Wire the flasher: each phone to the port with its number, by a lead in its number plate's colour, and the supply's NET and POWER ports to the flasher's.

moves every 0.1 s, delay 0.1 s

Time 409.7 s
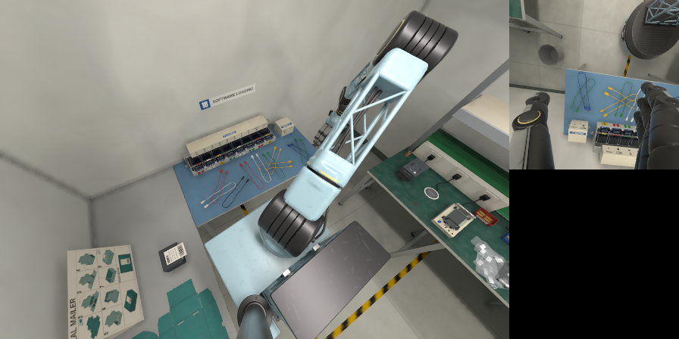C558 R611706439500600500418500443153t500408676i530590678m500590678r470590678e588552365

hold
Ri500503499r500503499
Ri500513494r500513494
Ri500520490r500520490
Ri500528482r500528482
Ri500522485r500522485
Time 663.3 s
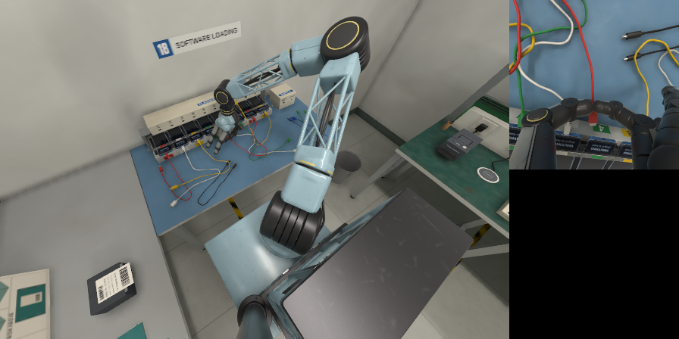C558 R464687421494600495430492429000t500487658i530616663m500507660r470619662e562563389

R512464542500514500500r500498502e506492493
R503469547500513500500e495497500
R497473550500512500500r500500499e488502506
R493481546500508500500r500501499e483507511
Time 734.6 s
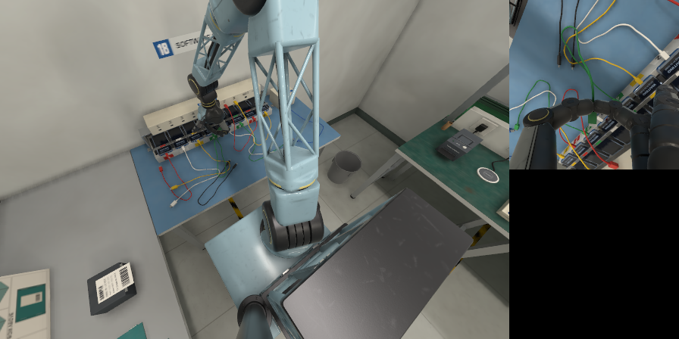C558 R449666408500600503406499534000t500488659i530612668m500507661r470606671e505514345

R476503514501465499500m500491494
R475503515501466499500t500506496m500490494
R473503517501466498500t500507496
R470503521502465498500m500489493r500499500
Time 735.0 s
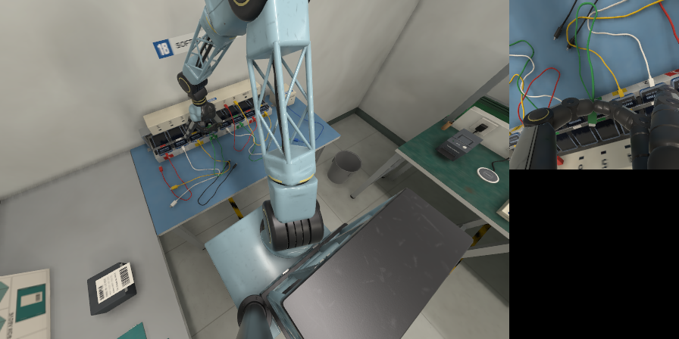C558 R439668414501600503401502484000t500487659i530613667m500507661r470612667e503520354

R468504526502468499500t500508495i500504497m500488492r500499501
R471504528501480500500m500487492r500498501
R477504526501492500500i500503498r500498501e492521522
R487502516t500509494m500486491r500497502e495512513
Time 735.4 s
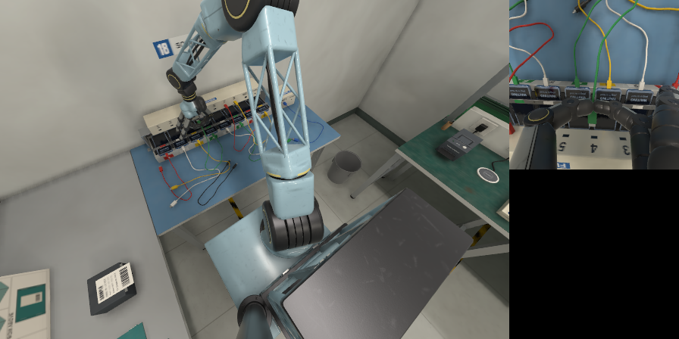C558 R427669425501600505414503449000t500488659i530615666m500507661r470610668e500528365

Ri500500499m500485490e498504504
Rt500510494i500499501r500498502
Ri500498501m500484489r500497502
Rt500511493i500495503m500483489r500497502
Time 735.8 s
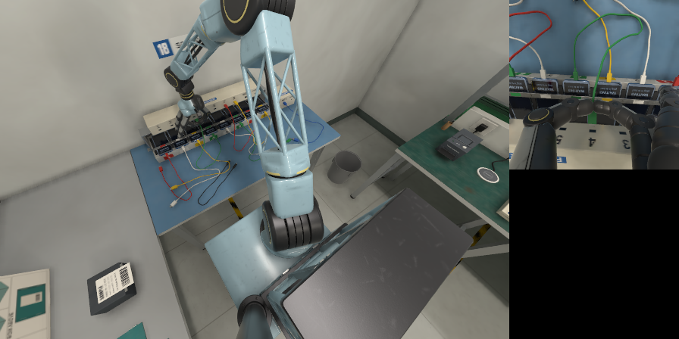C558 R424670427501600506414504449000t500488659i530615665m500507661r470608669e499532368

R500500500i500498502
Rt500508495m500486492r500498501
Rt500506496i500507495m500490494r500501499
R499500502499499499500t500504497i500507494m500493496r500504497
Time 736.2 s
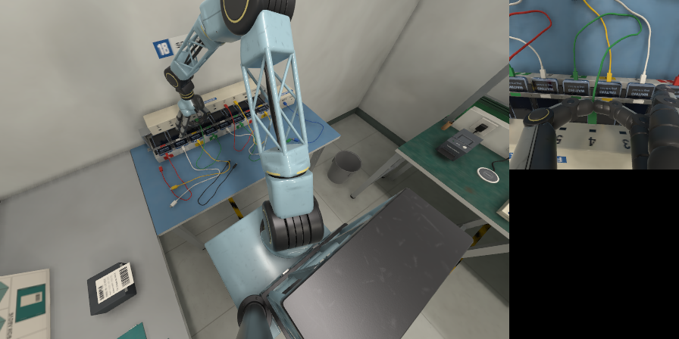C558 R424670427501600506414504449000t500488659i530610669m500507661r470605671e499531368

R497499505498498498500i500507494r500507495
R496500508497498497500i500507494r500507495
R496500508497498497500t500505497m500492495r500505497
R496500506t500506497m500491495
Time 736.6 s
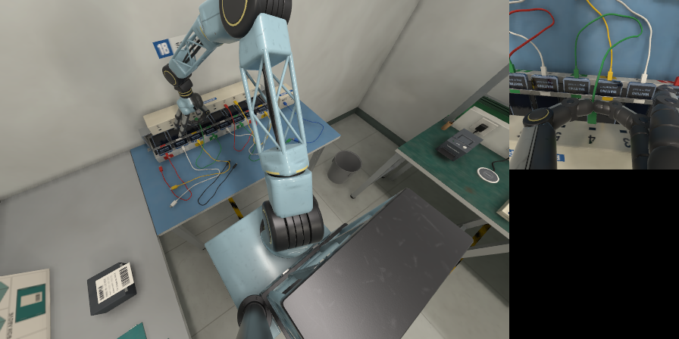C558 R423669430504600503416505447000t500487659i530612668m500507661r470612666e498534370

R497501504t500506496i500506495m500491494
R498502504t500507496m500490494r500499501
R498502504i500505496m500489493r500498501
R498501504499499501500r500497502
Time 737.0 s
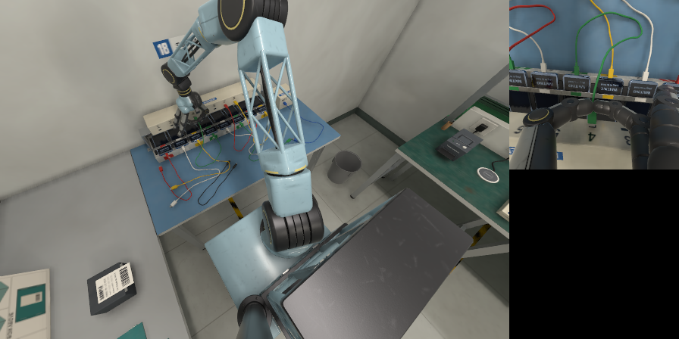C558 R422670432505600502416505446000t500487659i530612667m500507661r470614666e496536373

R497499503498497502500t500508495m500488492r500497502
R497498505498497503500i500504497m500487492
R497499505498497503500t500509494i500503498m500486491r500497502
R497499506499497502500
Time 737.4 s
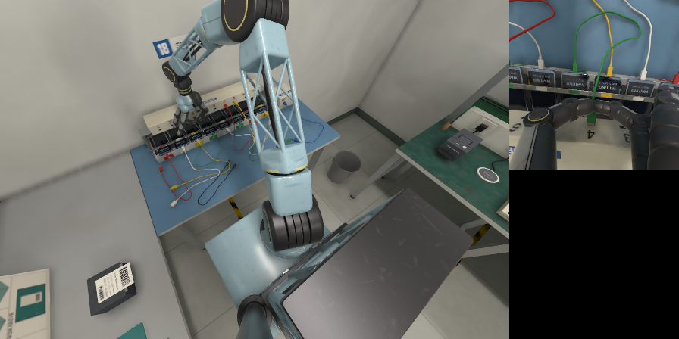C558 R421670433502600499418501443000t500487659i530613667m500507661r470610668e498538375

R496499506500497501500t500510494m500485490r500497502
R495498507i500500499m500484490r500497502
R495498508
R496499506t500511493i500499501m500483488r500497502
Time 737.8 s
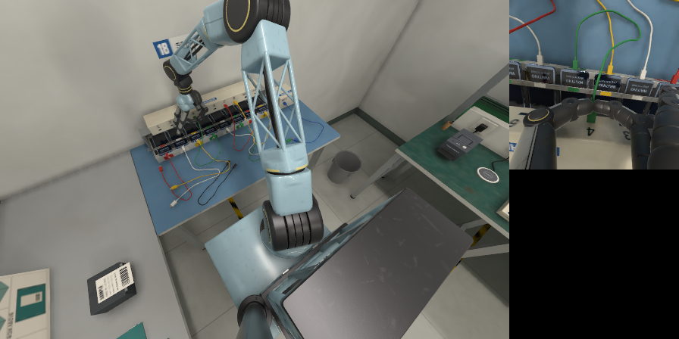C558 R420670434501600499420500441000t500487659i530614666m500507661r470607670e499539376

Rt500512492i500493505m500482487r500497501
hold
Rt500513491i500498501m500480486r500497501
R498499504
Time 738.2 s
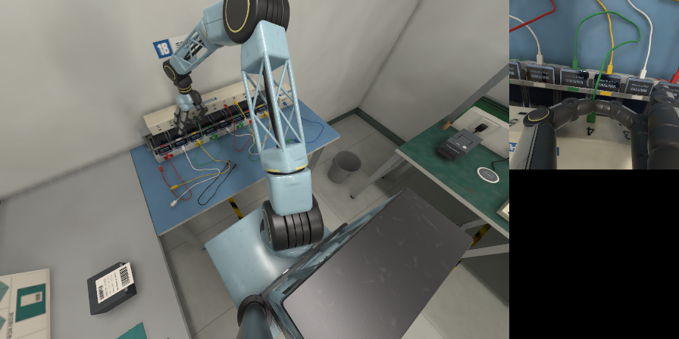C558 R420670434501600498420500441000t500488659i530605672m500507661r470604672e498539377

R499499502t500514491i500507495m500479485r500497502
R501499500
R502499498t500515490i500505497m500478484r500497502
R502499497i500504497m500477483r500497502
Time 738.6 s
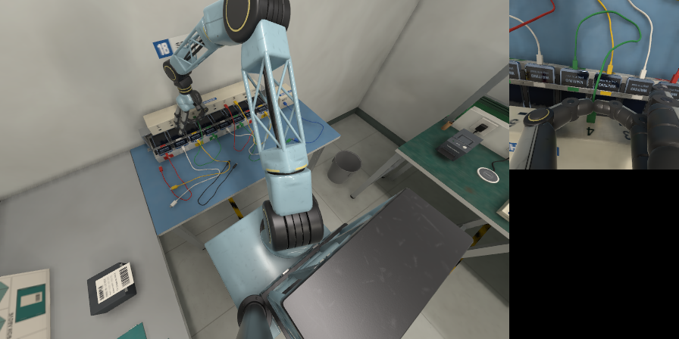C558 R420670434501600499420500441000t500488659i530606672m500507661r470601673e499539376

hold
Rt500513491m500479485r500498501
R501499499t500511493m500482488r500500499
Rt500509494i500507495m500485490r500502498
Rt500507495i500508494m500488492r500507496
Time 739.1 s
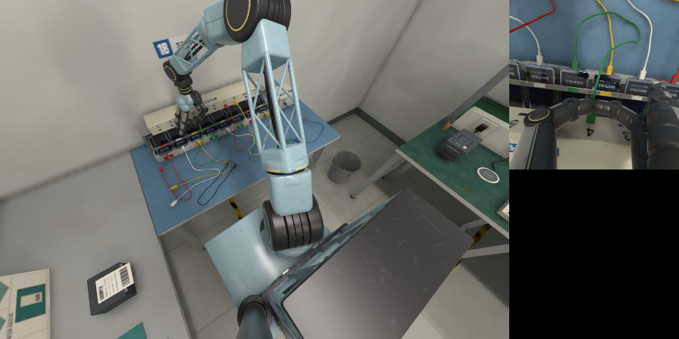C558 R421670433501600499420500441000t500488659i530604673m500507661r470598675e499539375

Rt500500497m500499496r500513493
Rt500494499i500514489m500508498r500521487
Rt500492500i500515489m500511499
Rt500492500m500511500r500514489
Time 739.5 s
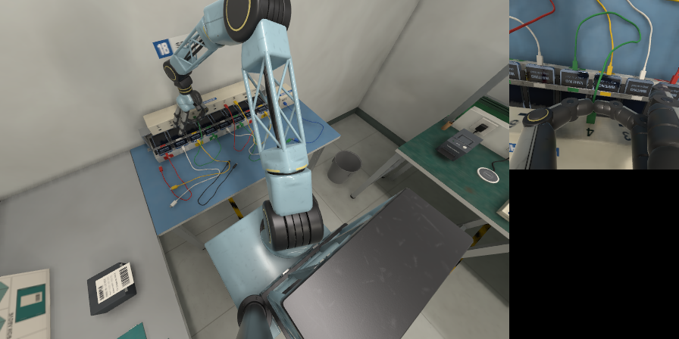C558 R421670433501600499420500441000t500487658i530607671m500508660r470611668e499539375

Rt500496500m500506501
Ri500505496
Ri500505495
hold
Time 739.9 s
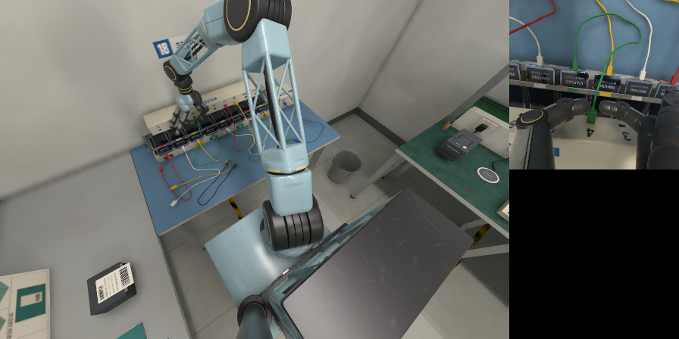C558 R421670433501600499420500441015t500480658i530621661m500518660r470624657e499538375

Ri500504496m500499500
hold
hold
R503487496m500501500
R508476490m500501500
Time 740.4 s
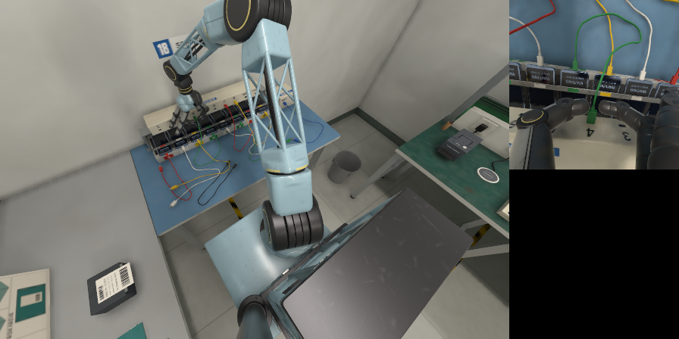C558 R421670433501600499420500441014t500480658i530621661m500517660r470625657e499538375

R526479479500506501500i500505496
R543493471499512501500
R555503468499518501500
R557507469499522500500i500501499
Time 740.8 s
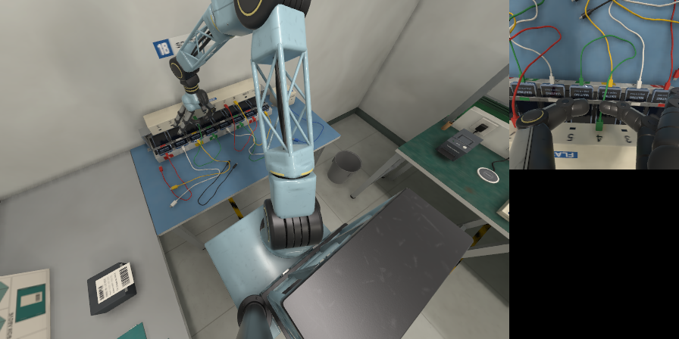C558 R433663424500600499413499450015t500480658i530624657m500518660r470625657e506528366

R558510474499525500500
R560512481499527501500
R562513489499529501500
R563514495499531501500
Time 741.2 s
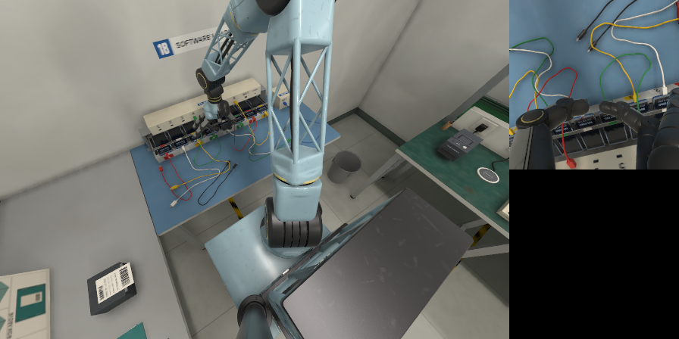C558 R458668414498600499401498485015t500480658i530625657m500518660r470625657e515518354

R563515498499532501500
R564515500500533501500
R564515501500533501500
R563515501500533500500
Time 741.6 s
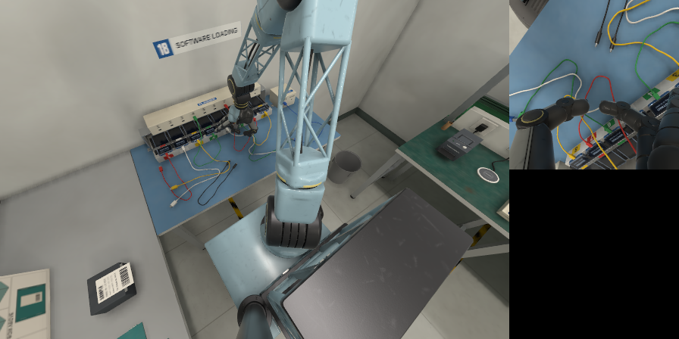C558 R484674413495600500405496532015t500480658i530625657m500518660r470625657e522515349

R563515501501533500500
R562515501501532500500
R562515501501531500500
R563516501501530500500
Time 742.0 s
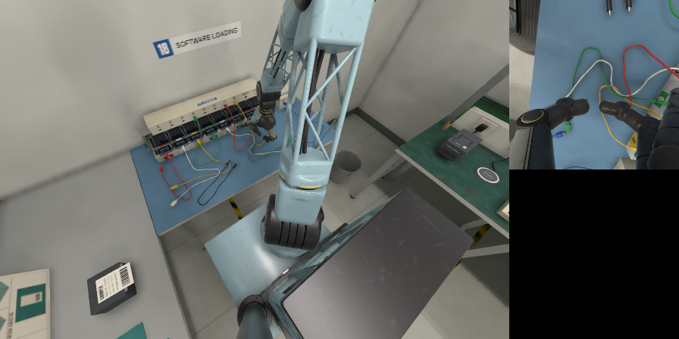C558 R510680414495600503431494572015t500480658i530625657m500518660r470625657e529515349

R563515500501529500500
R563515498501527500500
R562515496501523499500
R560514495501520499500
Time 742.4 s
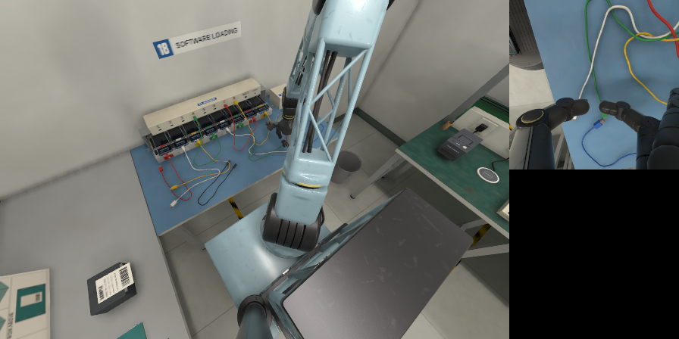C558 R537687414496600506466493594015t500480658i530625657m500518660r470625657e537517351

R550511494501515499500
R538508495501511499500
R520504497
hold
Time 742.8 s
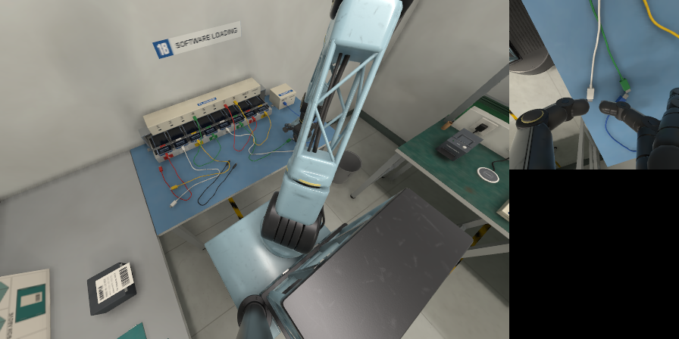C558 R556691412498600508486492599015t500480658i530625657m500518660r470625657e546520352

hold
hold
R493509499500501500500
R487518499500502500500
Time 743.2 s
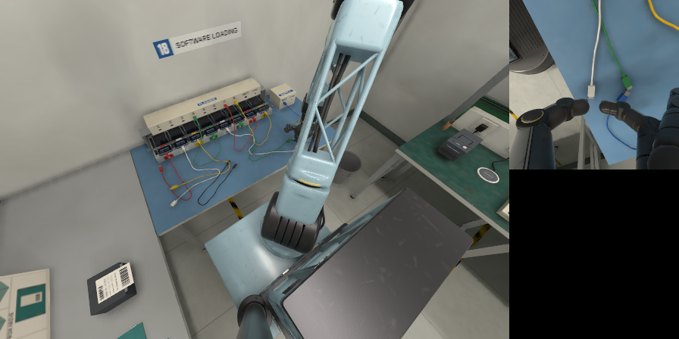C558 R556691412499600508486492599015t500480658i530625657m500518660r470625657e546520353

R485523499499502500500
R488521499
R493519499500501500500
R496516500
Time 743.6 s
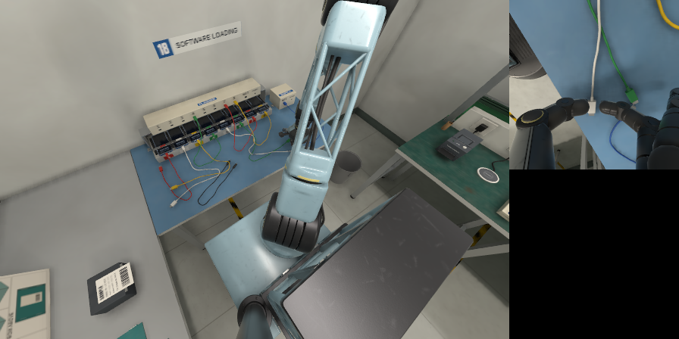C558 R551701411499600507488493599015t500480658i530625657m500518660r470625657e544525360

R498513500
R500510499
R500506499
R500502500
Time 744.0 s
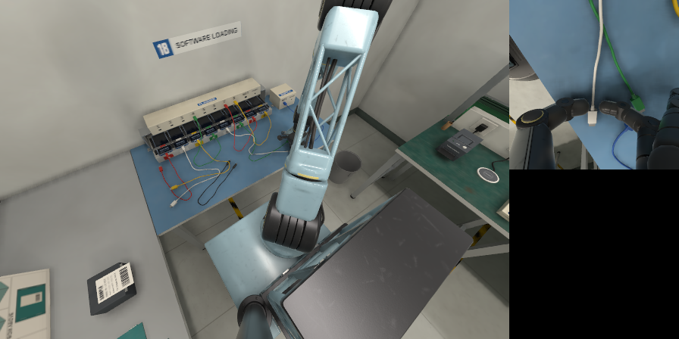C558 R550706411499600507489493599015t500480658i530625657m500518660r470625657e545528364

Rt500501501m500498500
Rt500504500m500495500
hold
Rt500504500m500495500
Rt500503501m500495500
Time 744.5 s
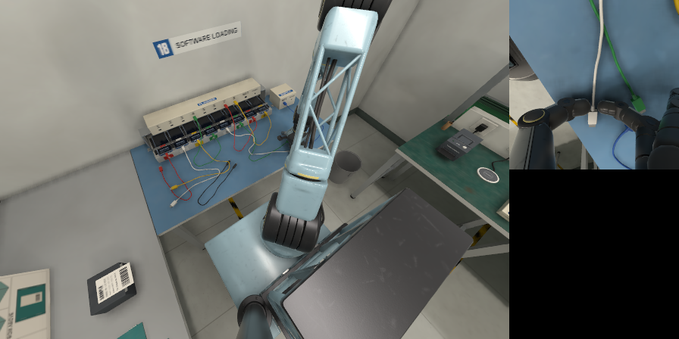C558 R550706411499600507489493599009t500483657i530625657m500515660r470625657e545529365

Rt500503501m500495500
Rt500503501m500495500
Rt500504500m500496500
Rt500504500m500496500
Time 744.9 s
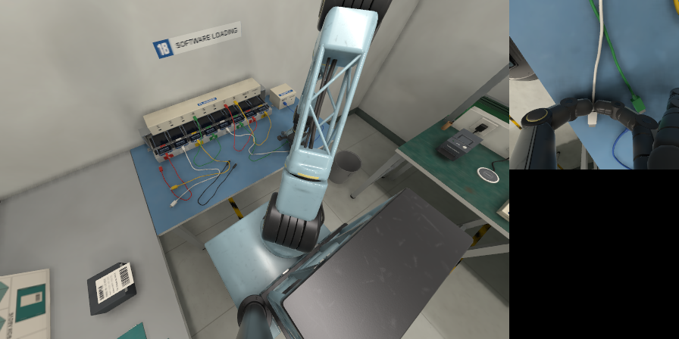C558 R550706411499600507489493599000t500486658i530625657m500509660r470625657e545529365

Rt500500499m500499499
Rt500503498i500498502m500494496r500497503
Ri500496503m500493496r500495504
Ri500496503r500494505
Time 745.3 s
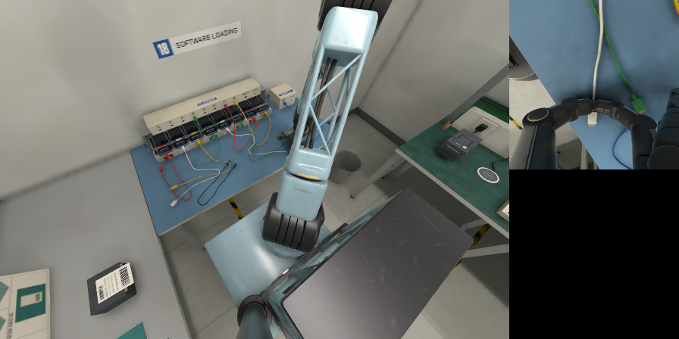C558 R550706411499600507489493599000t500487658i530625657m500508660r470625657e545529365

R500499500i500497503r500495504
R500495500i500496503r500497503
R500487500r500497502
R500480500i500496503r500497502
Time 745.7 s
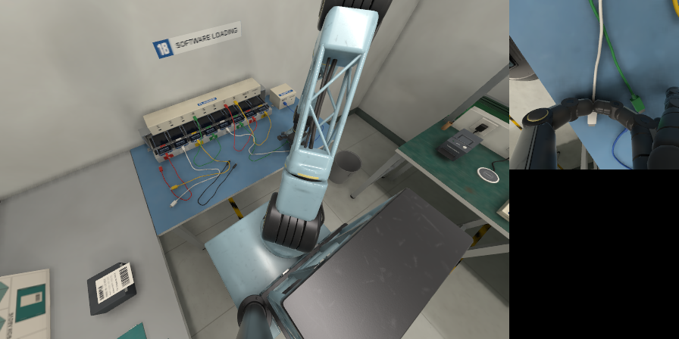C558 R550705411499600507489493599000t500487658i530620661m500508661r470619662e545528364

R500476499i500496503
R500477500i500496503r500497502
R500485500i500496503r500497502
Rr500497502
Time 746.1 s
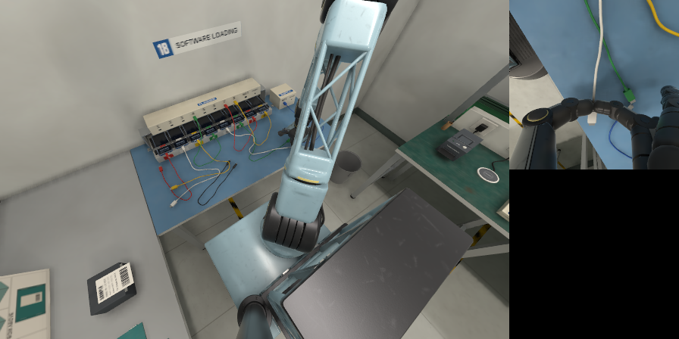C558 R550696411499600508489492599000t500487658i530615665m500508661r470615664e543522357

Rr500498502
Ri500499501
Rr500499501
hold
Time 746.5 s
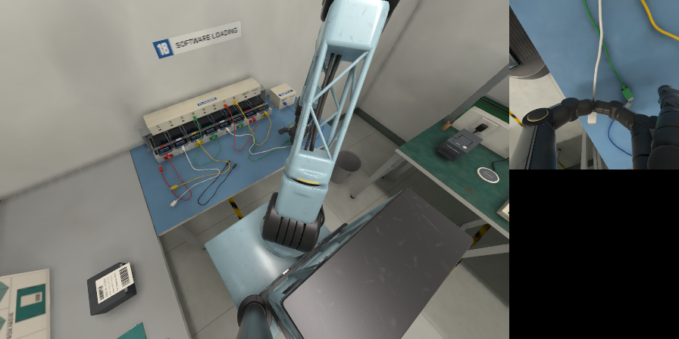C558 R550695411499600507489493599000t500487658i530612667m500508661r470613667e543521356

hold
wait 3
R488493498
R474485495
R460477493
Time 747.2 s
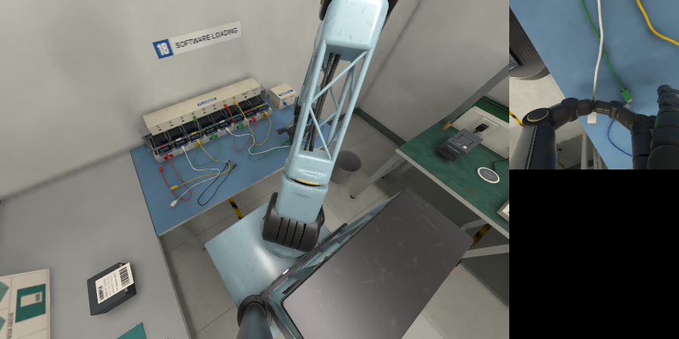C558 R547693410499600507489493599000t500487658i530612667m500508661r470612667e541521355

R453474491e470482476
R449473491e469482473
R448474490i500501499e470484473
R447475491r500501499e472486474
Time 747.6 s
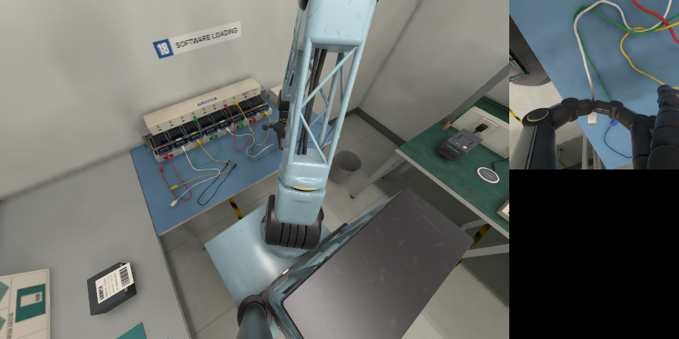C558 R528682407499600508489492599000t500487658i530612667m500508661r470612667e529513346

R447476491i500502498r500502498
R446478491i500502498r500503498
R445480491i500503498r500503498
R445481491
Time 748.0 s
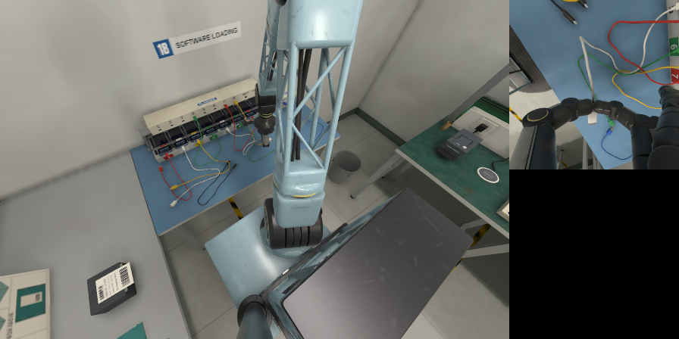C558 R505673403499600508489492599000t500487658i530614665m500508661r470614665e517508335

R445481492r500501499
R444482495
R445484499500497500500r500501499
R452491507500486500500
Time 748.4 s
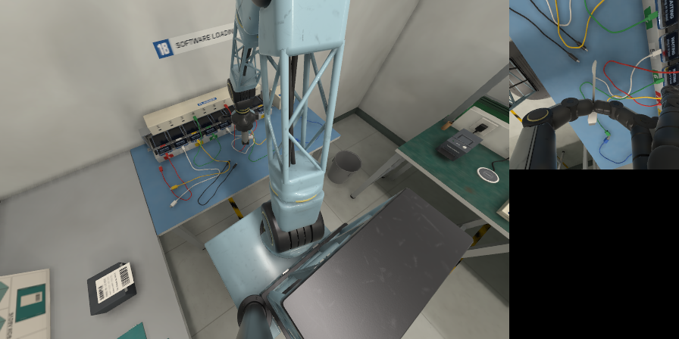C558 R482665400500600508488492599000t500487658i530616664m500508661r470615664e509506327

R461497513500474500500
R472502517500467499500
R478504518500465499500
R481505516500464499500
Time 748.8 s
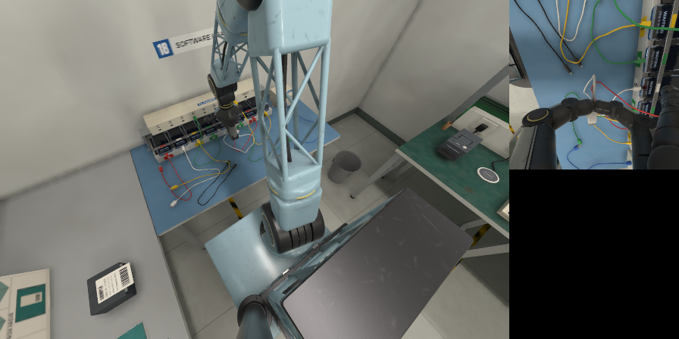C558 R467664406499600507453493588000t500487658i530616664m500508661r470616664e505508331

R482505515501464499500
R482504514501465500500
R482504513501465500500
R483504515502465500500
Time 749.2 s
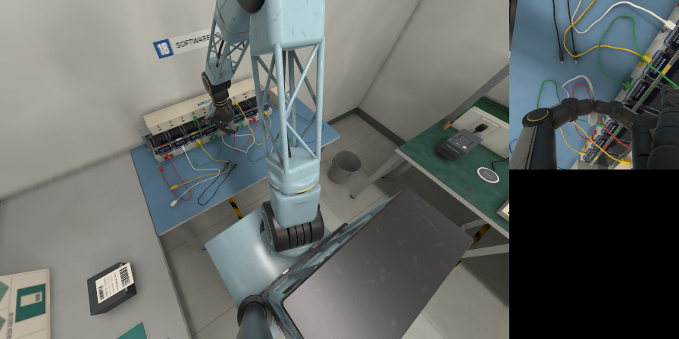C558 R459666412496600506415493552000t500487658i530616664m500508661r470616664e506511340

R484504514502465500500
R484503515502465500500e510512523
R484504517502465500500e511513525
R483504518501465500500e510515526
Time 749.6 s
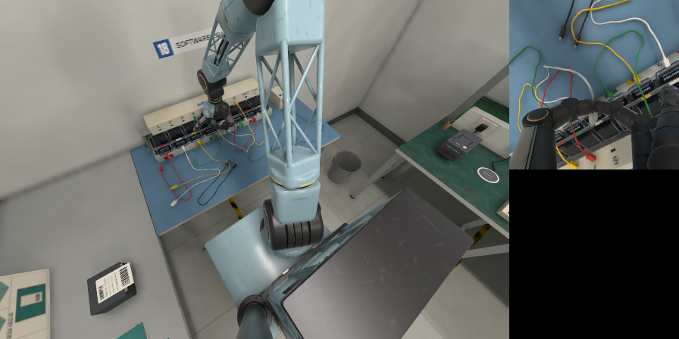C558 R452667418494600506400493503000t500487658i530616664m500508661r470616664e509516349

R481503520501466500500e510517526
R479503524502466501500e509520529
R478504528502468501500e507523531
R478505529501480501500e500522529
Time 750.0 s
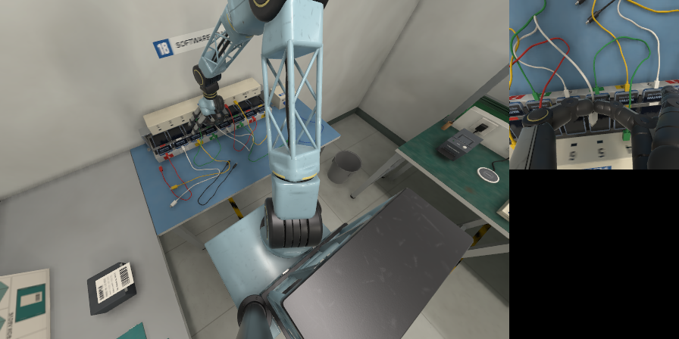C558 R444669427491600504411494454000t500487658i530616664m500508661r470616664e512523361

R480505526501493500500e493519522
R488502516501499500500e494511511
Re497504503
R501499501r500499501
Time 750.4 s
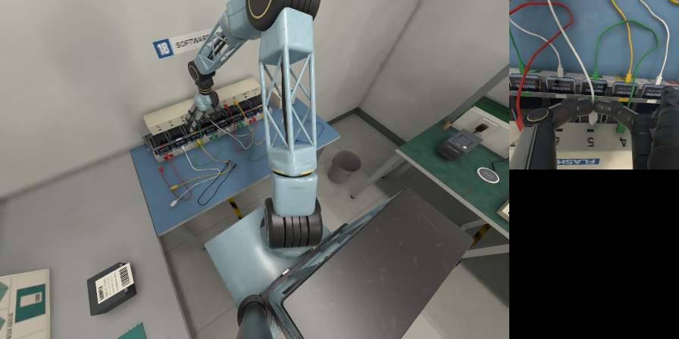C558 R438670436491600503418494443000t500487658i530616664m500508661r470616664e512531370

Ri500498501r500498502
R500500500499500502500i500497502r500497502
R501500501493501509500i500497502r500497502e517506509
R502500502487502517500r500497502e531514517
